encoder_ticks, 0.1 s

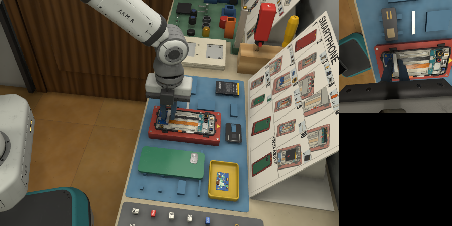R joints -1 27 109 0 44 -70, 559 11 40, 0 0 -100, 94 -33 0, 12. Torso joints 355. Base. Camera 428 -581 681, 15 67 -72, 98 -20 2
2034,2354,3289,2047,2549,1257,12,355,0,0,2048

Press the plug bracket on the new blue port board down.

2035,2347,3283,2047,2561,1256,12,355,0,0,2048
